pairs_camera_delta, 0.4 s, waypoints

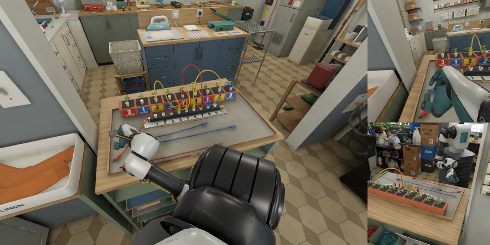R -289 78 657, -74 47 49, -10 -79 60, 11, tips 18 29 106, 17 65 108, 7 44 75, -10 40 66, -22 39 59. Base. Head -62 45. Camera 645, 2 -70 -71

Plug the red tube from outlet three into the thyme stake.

position x=-10 y=+28 z=+12 rotation rx=+0.3 ry=-9.3 rz=-21.9 grip=+1 thumb thumb_x=+0 thumb_y=+0 thumb_z=+0 index index_x=+0 index_y=+0 index_z=-1 middle middle_x=+0 middle_y=+0 middle_z=+0 ring ring_x=+0 ring_y=+0 ring_z=+0 little little_x=+0 little_y=+0 little_z=+0 | base forward=+0 left=+0 turn_left=+0.0 | head pan=+0.1 tilt=+0.0
